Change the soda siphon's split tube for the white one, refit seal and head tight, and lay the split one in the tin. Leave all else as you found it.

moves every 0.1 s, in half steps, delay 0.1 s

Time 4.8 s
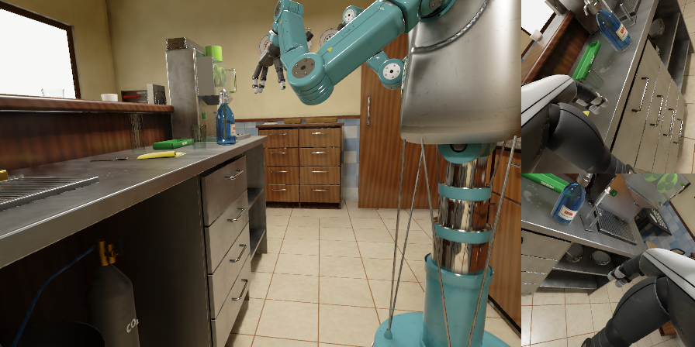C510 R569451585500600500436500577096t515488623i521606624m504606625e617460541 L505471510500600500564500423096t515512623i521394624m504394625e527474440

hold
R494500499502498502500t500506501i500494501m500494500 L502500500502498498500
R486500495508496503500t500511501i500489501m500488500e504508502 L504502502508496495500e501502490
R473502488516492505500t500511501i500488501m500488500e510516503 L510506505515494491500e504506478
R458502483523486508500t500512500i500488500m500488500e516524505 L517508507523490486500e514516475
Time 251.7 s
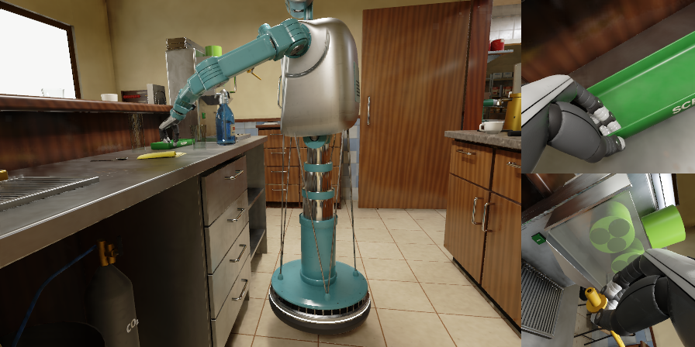C510 R482429694501590544416476549004t515536625i521555626m504556626e549404716 L395520598506597524599497489004t515464624i521446624m508444625e456457523

Li500491501m499492500
Li500494501m498495500
Lm497498500
hold
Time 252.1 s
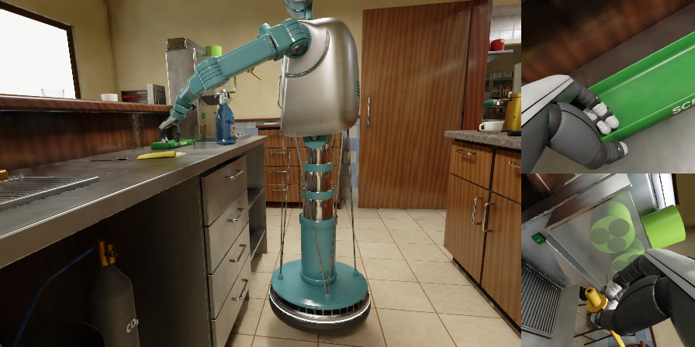C510 R482429694501590544416477549004t515536625i521555626m504556626e549404716 L395520598506597524599497489021t515471624i521436625m506435625e456457523

hold
L500494498
L500486496
L499472492
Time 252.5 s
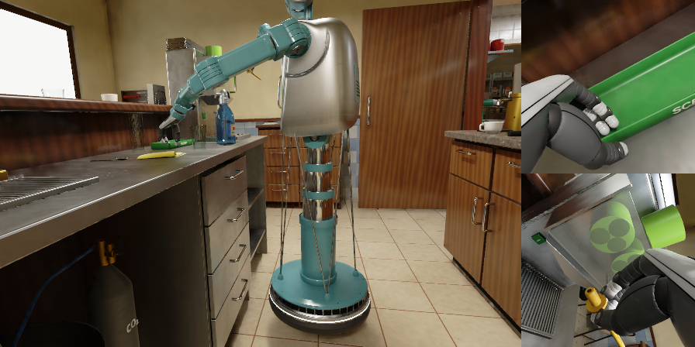C510 R482429694501590544416477549004t515536625i521555626m504556626e549404716 L395519597506597524599497489021t515471624i521435625m504435625e456456523

L499458488500500498500t500503500i500497500m500498500
L503440484t500508500i500492500m500492500
Rt502505499 L506424481t500511500i500489500m500489500
L510410477e497456460
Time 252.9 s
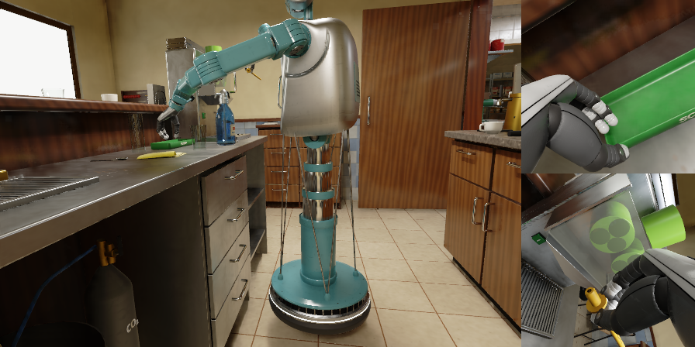C510 R482429694501590544416477549004t515536625i521555626m504556626e549404716 L396507594506597524599496489035t515478624i521428625m504428625e455451517

L516402473e498450458
L526400470498502504500
L537404469497506512500
L555410465496510520500
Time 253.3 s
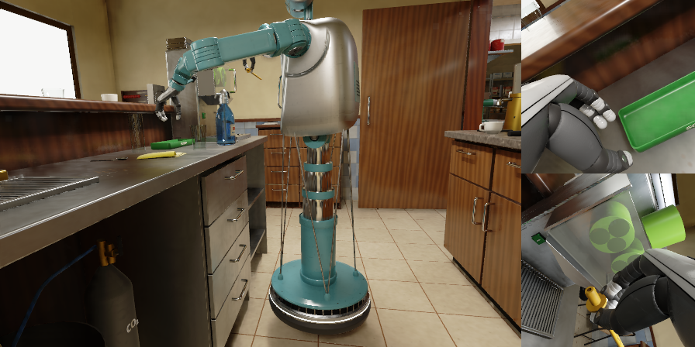C510 R482429694501590544416477549004t516536625i521555626m504556626e549404716 L401486588502597523599501487044t515483624i521424625m504423625e456442507

L571418462492514529500
L585426459489518537500
L593432456489520541500
L589442458489518539500
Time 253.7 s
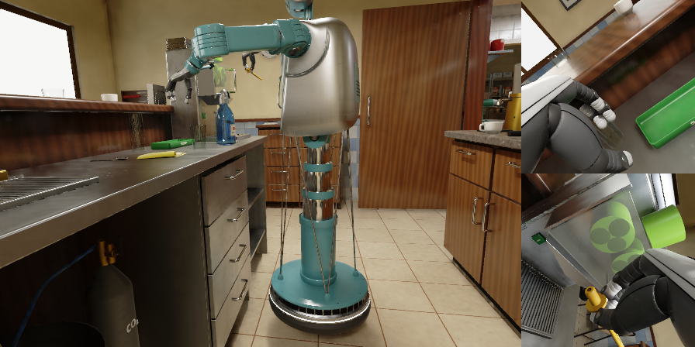C510 R482429694501590544416477549004t516536625i521555626m504556626e549404716 L414471580483597519595522477044t515483624i521424625m504423625e462437496

Rt500504498 L575452466491516533500
L552464477494512525500
L531478485495508514500
L513490493497504506500
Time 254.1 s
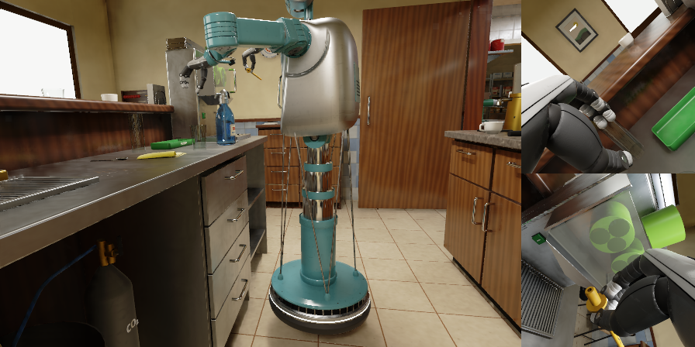C510 R482429694500590544416477549004t515536624i521555626m504556625e549404716 L428461573462591516584541465044t515483624i521424625m504423625e471433483

hold
L500500500
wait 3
B500502501
B500509505
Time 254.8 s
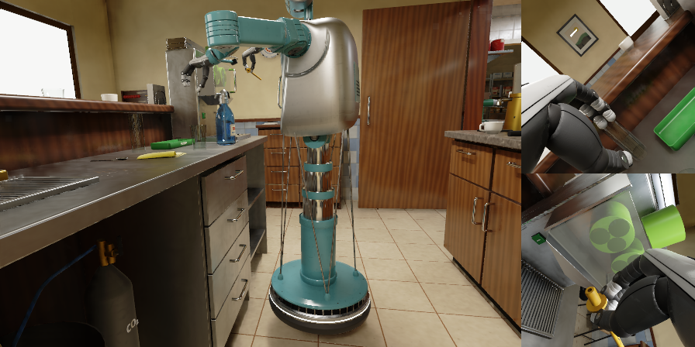C510 R482429694500590544416476549004t515536624i521555626m504556625e549404716 L429460573462591516584541465044t515483624i521424625m504423625e471433482

B500518510
B500528515
B500537519
B499545523
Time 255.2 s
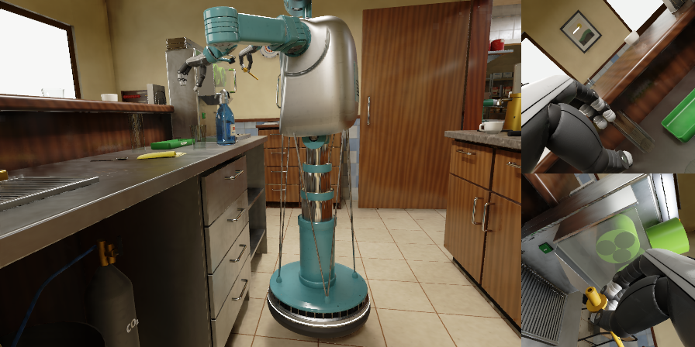C510 R477429685499590544415477546004t515536624i521555626m504556625e543404709 L426460563461591515585541467044t515483624i521424625m504423625e471433474

B499552527
B499558530
B498562532
B498564533
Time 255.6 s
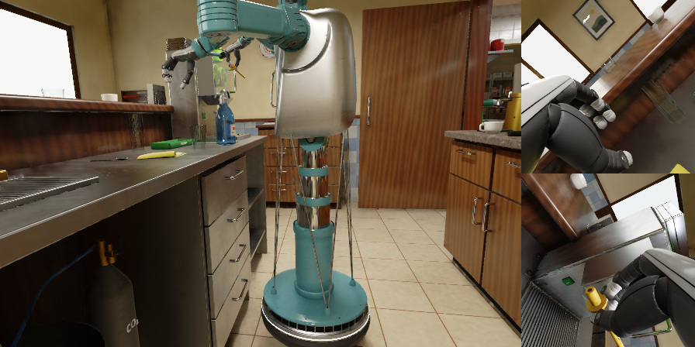C510 R461429657496590544411477539004t515536624i521555626m504556625e524404686 L421460531460591512587541474044t515483624i521424625m504423625e473433446

B498566535
B498567535
B498565534
B499563533
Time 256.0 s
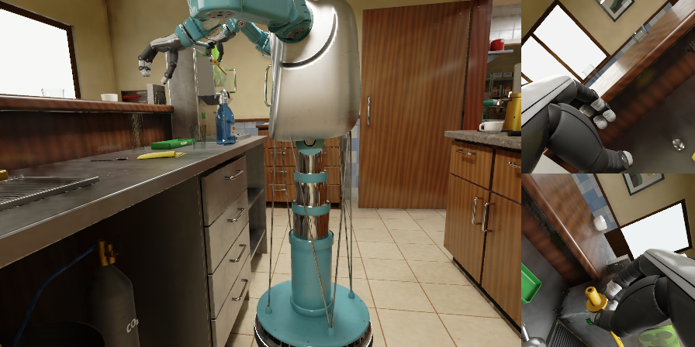C510 R444429618491590543407477530004t515536624i521555626m504556625e504404654 L417460489459591507590541483044t515483624i521424625m504423625e479433410

B499559531
B499553528
B499547525
B499540521
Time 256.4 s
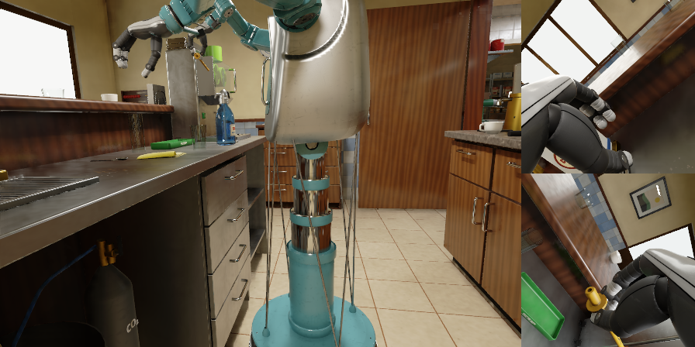C510 R432429581487590542405477520004t515536624i521555626m504556625e488404624 L418461450459591504591541492044t515483624i521424625m504423625e487433378

B499532516
B500523512
B500513507
hold
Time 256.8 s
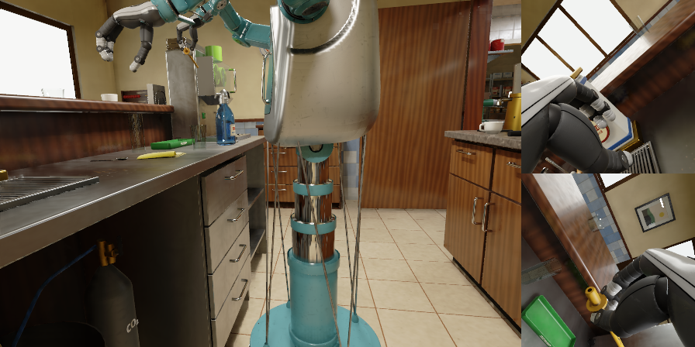C510 R427429561485590542404476515004t515536624i521555626m504556625e481404606 L421461429459591502591541497044t515483624i521424625m504423625e493433360

hold
hold
L500500500
hold
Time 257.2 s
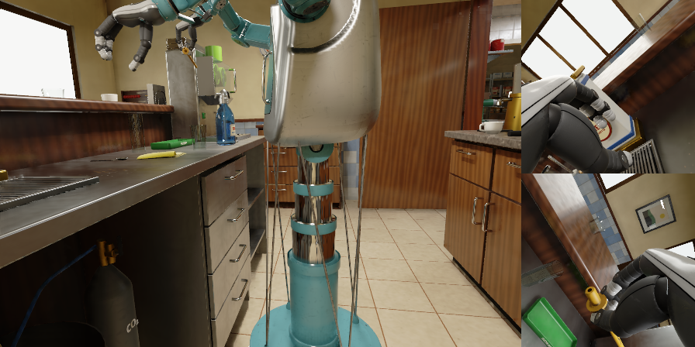C510 R427429560484590541404476515004t515536624i521555626m504556625e481404605 L421460428459591501591541497044t515483624i521424625m504423625e493433360

hold
hold
hold
hold
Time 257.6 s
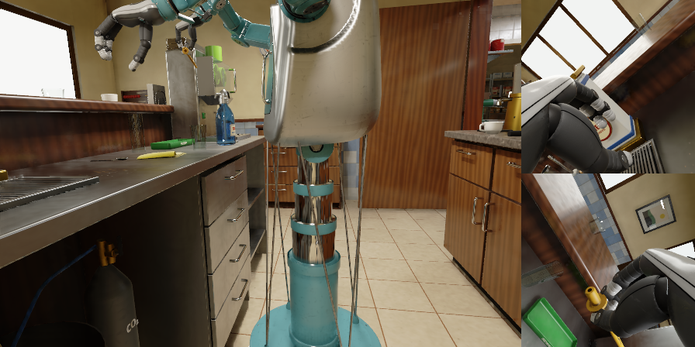C510 R427429560484590541404477515004t515536624i521555626m504556625e481404605 L421460428459591501591541497044t515483624i521424625m504423625e493433359

R495508506500500498500e506496501
R485520517502502496500e513494509
R475536532501504494500
R466552545501504492500
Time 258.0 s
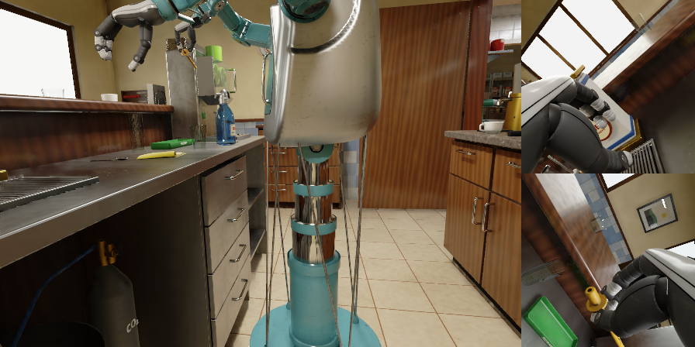C510 R425432562487590542404478516004t515536624i521555626m504556625e483404606 L421460428459591501591541497044t515483624i521424625m504423625e493433359

R455566558503504490500
R449574565503504490500
R447578567503506490500
R446580569505506488500t500504499i500496498
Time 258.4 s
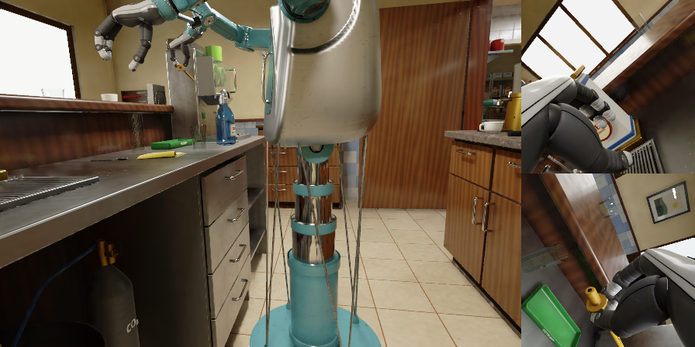C510 R416446575495590544403486519004t515536624i521555626m504556625e484412609 L421460428459591501591541497044t515483624i521424625m504423625e493433359

R446580569505506488500t500505499m500498499
R446578569503504490500
R446578569503504490500
R445580567503506488500
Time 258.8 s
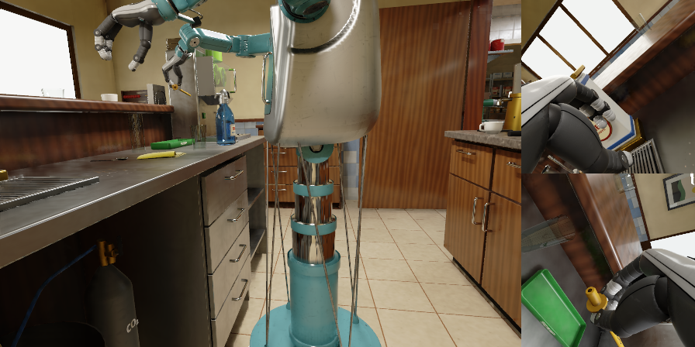C510 R406461588505589546403494522004t515536624i521554625m504555625e482418609 L421460428459591501591541497044t515483624i521424625m504423625e493433359

R447580565505506490500
R449580559503504490500
R456582548503502492500e470526472
R463584535501502494500
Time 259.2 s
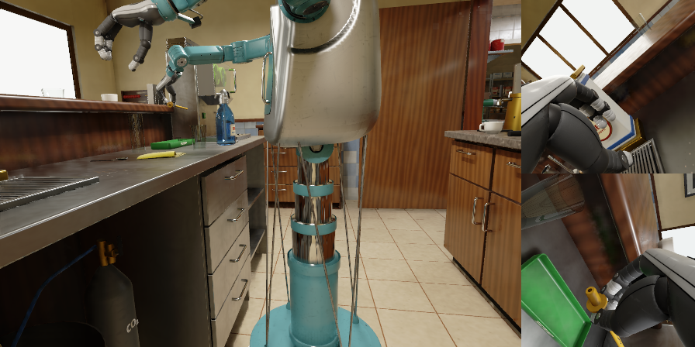C510 R395478602515586548404502527004t515536624i521554625m504555625e476424605 L421460428459591501591541497044t515483624i521424625m504423625e493433359

R472586520502502496500
R477588510500500498500
R480584504500498498500
R484582501
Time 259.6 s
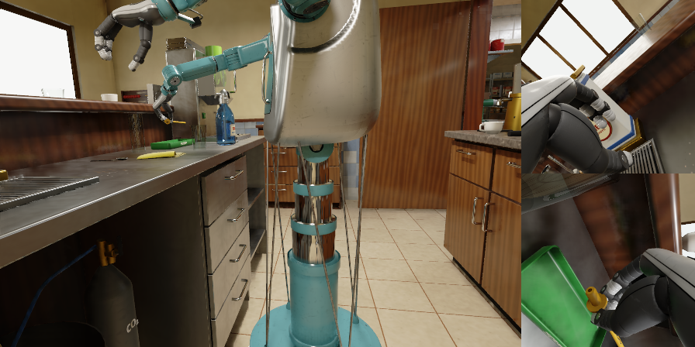C510 R389496608520585549404506528004t515536624i521554625m504555625e470432599 L421461428459591501591541497044t515483624i521424625m504423625e493433359

R488574501
R492566501500500500500
R496554500
R500544500m500499500e492518483
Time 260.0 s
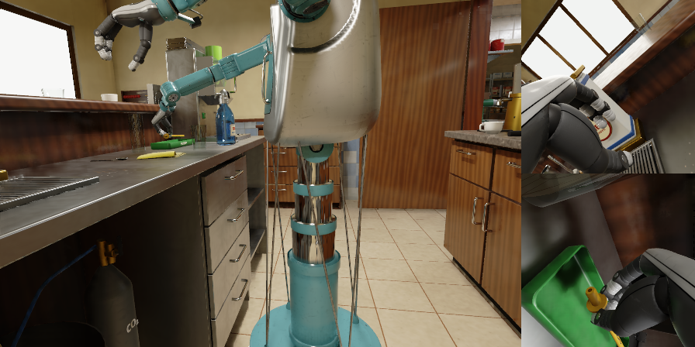C510 R387512608521585549404507528004t515536624i521554625m504555625e466441592 L421460428459591501591541497044t515483624i521424625m504423625e493433359

R500530498t500504499i499498500
R500520500
R500514500i500497499
R500508500
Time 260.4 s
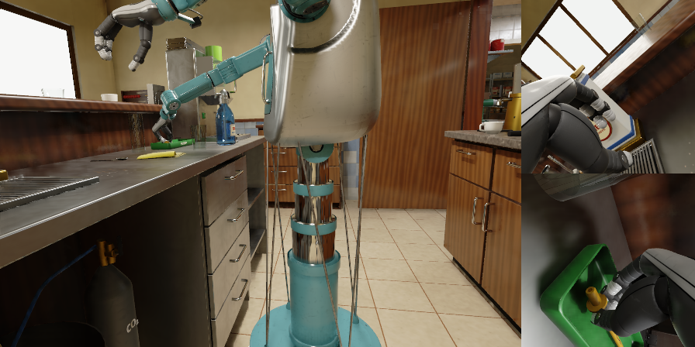C510 R387520608521585549404507528004t515536624i521555626m504556626e465445589 L421460428459591501591541497044t515483624i521424625m504423625e493433359

hold
hold
Rt500502500i500499500m500499500
Rt500499500i499500500m500499500
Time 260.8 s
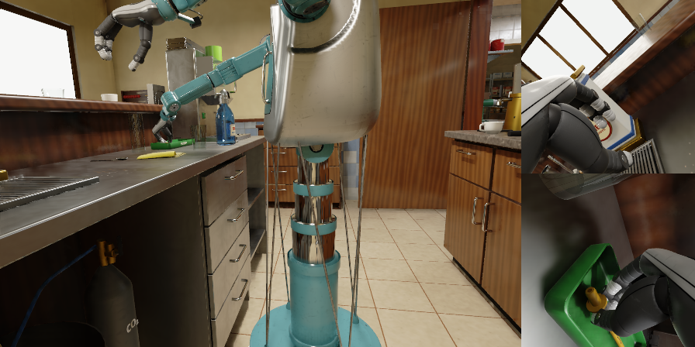C510 R387521608520585549404507528004t515535625i521554625m504556626e465445588 L421460428459591501591541497044t515483624i521424625m504423625e493433359

Ri500501500m500501500
Rt500499500i500502500m500502500
Rt500498500i500503500m500503500
Rt500497500i500504500m500504500
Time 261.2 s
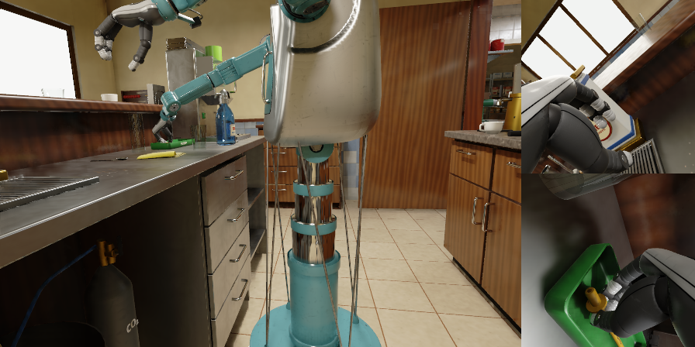C510 R387521608520585549404507528008t515534625i521556625m504557626e465445588 L421460428459591501591541497044t515483624i521424625m504423625e493433359

Rt500492500i500512500m500509500
Rm500509500
Ri500509500
Ri500505500
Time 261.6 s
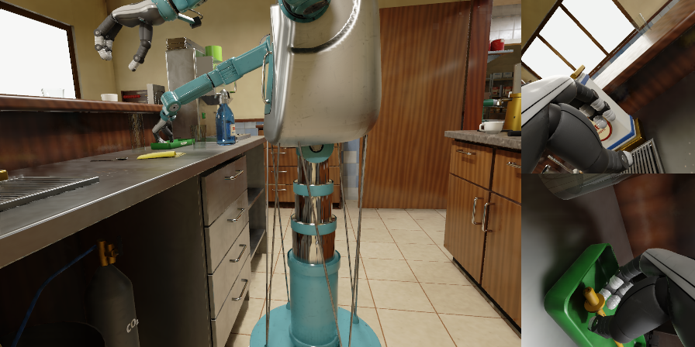C510 R387521608520585549404507528024t515527625i521566625m504566626e465445588 L421460428459591501591541497044t515483624i521424625m504423625e493433359

hold
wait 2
R500502500
R498502500498500500500
hold
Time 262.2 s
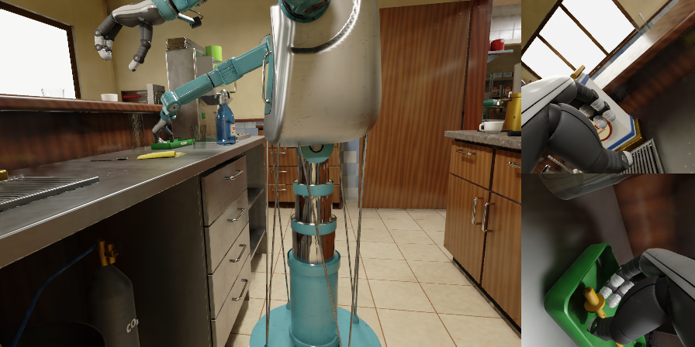C510 R387521608520585549404507528027t515526625i521568625m504567626e465445588 L421460428459591501591541497044t515483624i521424625m504423625e493433359

R500502500
Ri501501501
R500494500
R502482500i501500501
R502466502i500499500
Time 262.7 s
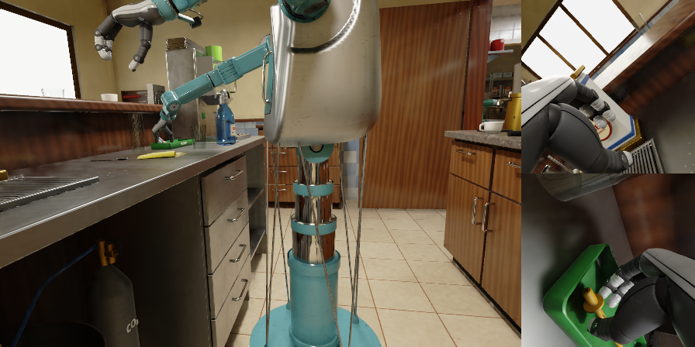C510 R387519608520585548404507527027t515526625i522569626m504567626e465444589 L421461428459591501591541497044t515483624i521424625m504423625e493433359

R504450502
R508432499t500495500i499504500m500505500
R512420497t500491500i500508500m500509500
R514410497500500502500e521448536
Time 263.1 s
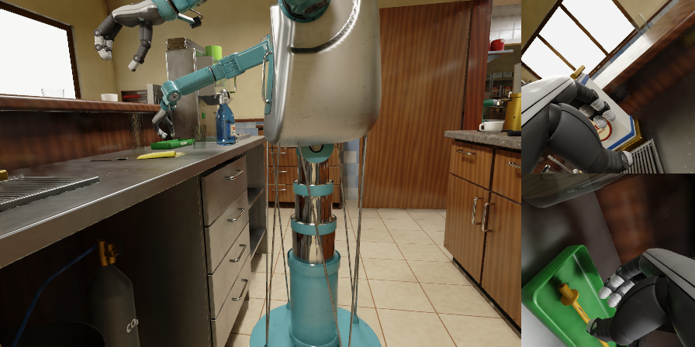C510 R388506608520585548404507527035t515522625i521572626m504572626e468437596 L421460428459591501591541497044t515483624i521424625m504423625e493433359

R518404496500500504500e521446534
R525402490500500504500
R532406479498500504500
R541416462499498508500
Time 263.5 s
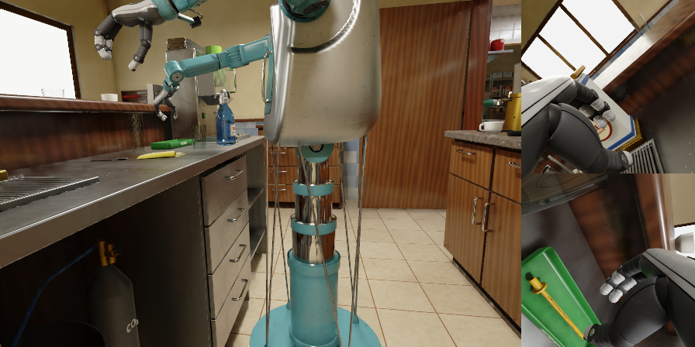C510 R393485605516586548404503527044t515517625i521576626m504576626e475426604 L421460428459591501591541497044t515483624i521424625m504423625e493433359

R550424446497496510500
R555428435497496512500
R558430431495494512500
R560434429495494512500e523472516
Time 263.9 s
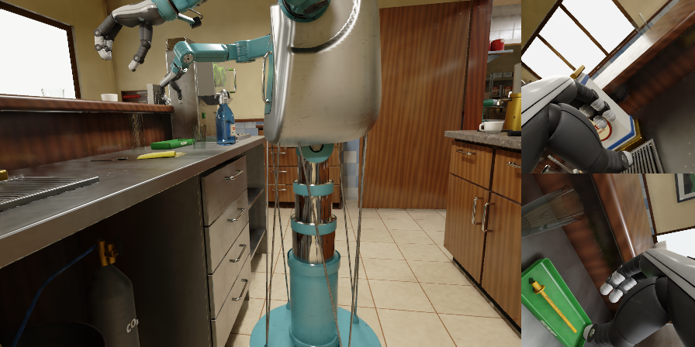C510 R404469592506588547403494523044t515517625i521576626m504576626e482421610 L421460428459591501591541497044t515483624i521424625m504423625e493433359

R560434429495494512500
R558436431495496510500
R557438433495496510500
R547448444497496510500
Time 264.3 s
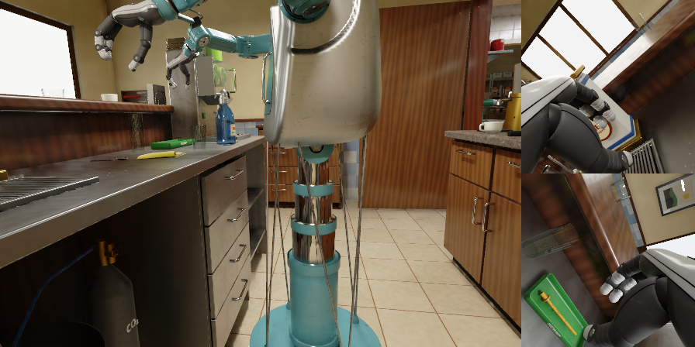C510 R415457579497590544403487520044t515517625i521576626m504576626e485417612 L421460428459591501591541497044t515483624i521424625m504423625e493433359

R533464459499496506500
R518478474498498502500
hold
hold
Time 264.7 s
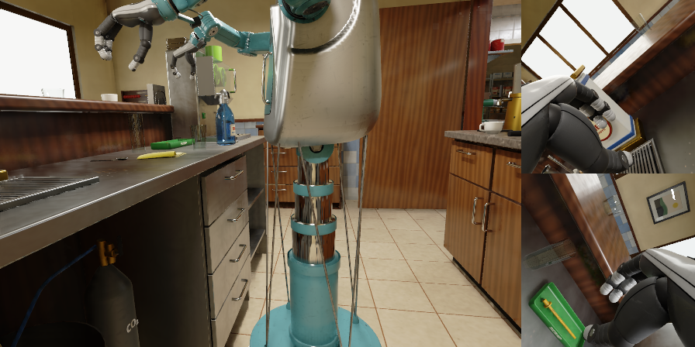C510 R421450572491590543403482517044t515517625i521576626m504576626e485414611 L421460428459591501591541497044t515483624i521424625m504423625e493433359

hold
hold
hold
hold
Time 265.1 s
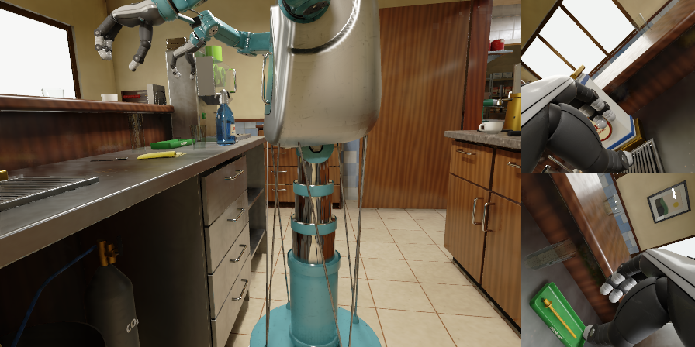C510 R421450572492590543403483518044t515517625i521576626m504576626e485414611 L421460428459591501591541497044t515483624i521424625m504423625e493433359

hold
hold
hold
hold
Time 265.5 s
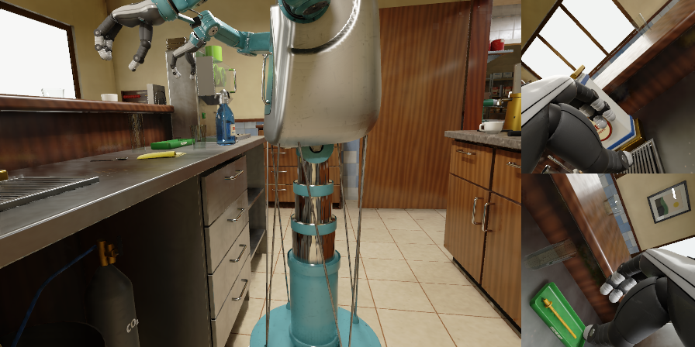C510 R421450572492590543403483518044t515517625i521576626m504576626e485414611 L421460428459591501591541497044t515483624i521424625m504423625e493433359

done
